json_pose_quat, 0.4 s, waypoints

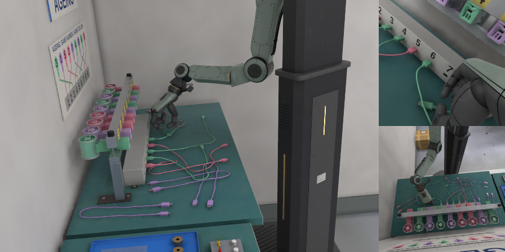R 402 328 24, -14 4 -99, 23 97 0, 4, tips 22 40 128, 24 73 131, 7 53 90, -13 48 80. Base. Camera -1086 1090 713, 80 -47 -38, -53 -84 -7
{"arm": {"position": [0.402, 0.328, 0.024], "rotation": [0.073, -0.114, -0.991, -0.010], "gripper": 0.004, "thumb": [0.022, 0.040, 0.128], "index": [0.024, 0.073, 0.131], "middle": [0.007, 0.053, 0.090], "ring": [-0.013, 0.048, 0.080]}, "base": [0.000, 0.000, 0.000]}

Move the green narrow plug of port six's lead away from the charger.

{"arm": {"position": [0.402, 0.328, -0.004], "rotation": [0.076, -0.113, -0.991, -0.007], "thumb": [0.022, 0.040, 0.129], "index": [0.024, 0.072, 0.131], "ring": [-0.013, 0.048, 0.079]}}
